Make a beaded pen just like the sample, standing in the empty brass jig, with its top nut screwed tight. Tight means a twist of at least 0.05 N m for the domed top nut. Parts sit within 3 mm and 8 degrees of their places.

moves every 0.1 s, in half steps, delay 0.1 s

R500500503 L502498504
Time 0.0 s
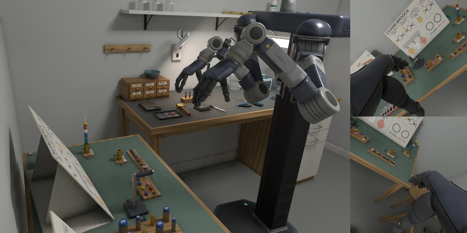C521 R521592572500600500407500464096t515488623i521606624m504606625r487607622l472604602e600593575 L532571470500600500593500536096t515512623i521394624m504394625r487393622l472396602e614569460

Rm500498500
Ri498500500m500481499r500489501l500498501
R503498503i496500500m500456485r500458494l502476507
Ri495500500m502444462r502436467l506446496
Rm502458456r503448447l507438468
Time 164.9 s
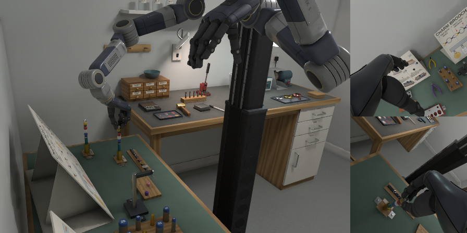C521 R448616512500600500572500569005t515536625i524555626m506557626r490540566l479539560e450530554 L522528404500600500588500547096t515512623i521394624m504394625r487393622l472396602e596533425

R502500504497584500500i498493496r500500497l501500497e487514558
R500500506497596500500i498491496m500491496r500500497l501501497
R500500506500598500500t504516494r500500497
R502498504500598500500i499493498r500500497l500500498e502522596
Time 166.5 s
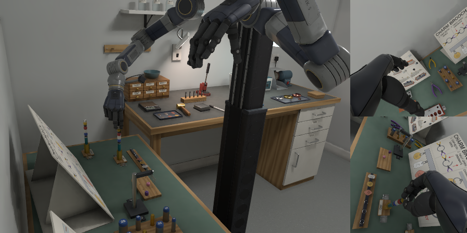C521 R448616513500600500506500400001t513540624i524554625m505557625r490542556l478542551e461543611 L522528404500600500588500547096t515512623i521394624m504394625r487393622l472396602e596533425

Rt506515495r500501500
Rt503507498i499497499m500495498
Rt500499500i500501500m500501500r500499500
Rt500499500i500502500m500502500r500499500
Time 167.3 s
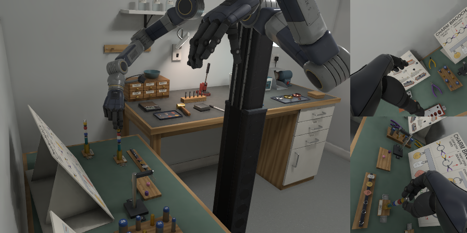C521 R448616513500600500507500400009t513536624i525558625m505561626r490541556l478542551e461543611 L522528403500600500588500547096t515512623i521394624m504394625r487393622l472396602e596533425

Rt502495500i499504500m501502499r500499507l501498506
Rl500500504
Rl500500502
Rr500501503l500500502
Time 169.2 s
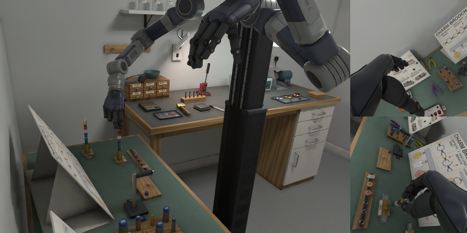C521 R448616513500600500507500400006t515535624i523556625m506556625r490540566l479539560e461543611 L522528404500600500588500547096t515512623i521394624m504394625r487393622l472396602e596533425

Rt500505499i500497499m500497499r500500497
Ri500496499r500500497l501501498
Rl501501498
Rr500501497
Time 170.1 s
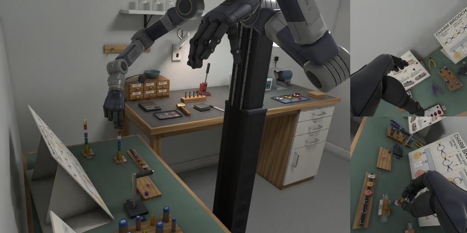C521 R448616513500600500507500400006t515536625i524556625m506557626r490541560l479540554e461543611 L522528404500600500588500547096t515512623i521394624m504394625r487393622l472396602e596533425

Rt500497500i500503500m500503500
Rt500496500i500504500m500504500
Rt500496500i500506500m500505500r500500502l501500502
Rt500497500m500504500
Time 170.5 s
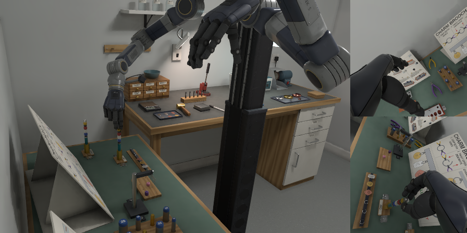C521 R448616513500600500507500400013t515532625i524560625m506560625r490540561l478540555e461543611 L522528404500600500588500547096t515512623i521394624m504394625r487393622l472396602e596533425

Rt500498500r500500502l500500502
Rr500500502l500500502
Rr500500502
Rr500500502l500500502
Rr500500502
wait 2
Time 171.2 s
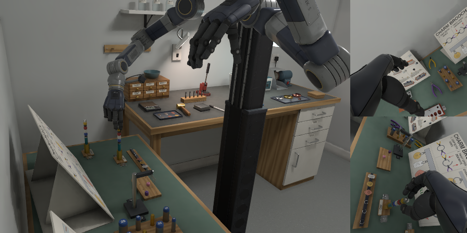C521 R448616513500600500507500400019t515530624i524563625m506563625r490540566l478539559e461543611 L522528404500600500588500547096t515512623i521394624m504394625r487393622l472396602e596533425

R503482503t500495500i500505500m500505500
R500464503t500491500i500509500m500509500
R495450503
R489440501
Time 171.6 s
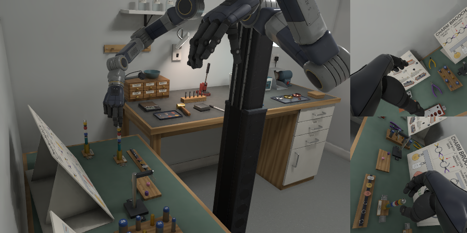C521 R447609513500600500506500400033t515523625i524571625m506571625r490540566l478539559e460540612 L522528404500600500588500547096t515512623i521394624m504394625r487393622l472396602e596533425

R476432500
R464430498e474462496
R467442498e477466496
R477458499e485478495
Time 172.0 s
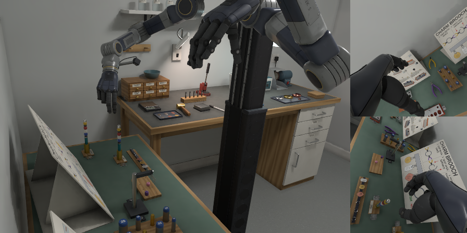C521 R441596513499600500506500400036t515521624i524572625m506572625r490540566l478539559e457534613 L522528404500600500588500547096t515512623i521394624m504394625r487393622l472396602e596533425

R489478501
hold
hold
hold
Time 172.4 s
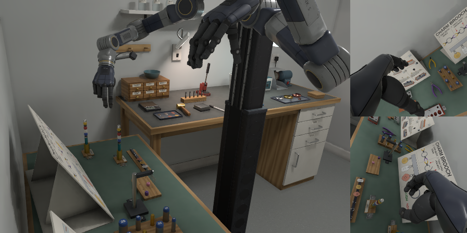C521 R439592512500600500507500400036t515521624i524572625m506572625r490540566l478539559e455531612 L522528404500600500588500547096t515512623i521394624m504394625r487393622l472396602e596533425

hold
hold
R502498501
hold
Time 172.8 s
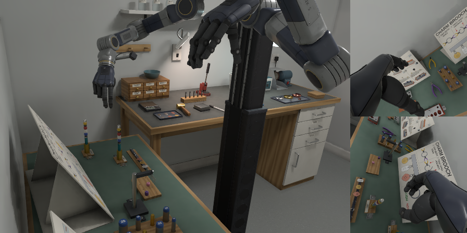C521 R439593512500600500507500400036t515521624i524572625m506572625r490540566l478539559e455532612 L522528404500600500588500547096t515512623i521394624m504394625r487393622l472396602e596533425

hold
hold
hold
hold
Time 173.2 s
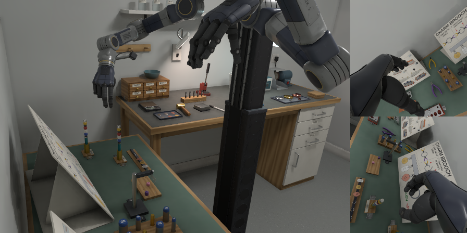C521 R439592512500600500507500400036t515521624i524572625m506572625r490540566l478539559e455531612 L522528404500600500588500547096t515512623i521394624m504394625r487393622l472396602e596533425

done
